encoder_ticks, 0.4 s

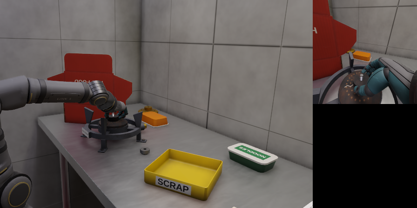R joints 1 -18 -25 115 33 36 2, 462 -97 95, 41 51 -75, 82 -58 5, 35, tips 13 14 104, 18 62 105, 3 61 105. Torso joints 276. Base. Camera -363 -610 386, 90 37 -24, 38 -92 3
2059,1842,1769,3359,2419,2463,2073,35,13,14,104,18,62,105,3,61,105,276,0,0,2048

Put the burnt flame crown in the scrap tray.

2079,1846,1792,3287,2381,2523,2133,18,14,37,99,17,47,101,3,53,103,276,0,0,2048
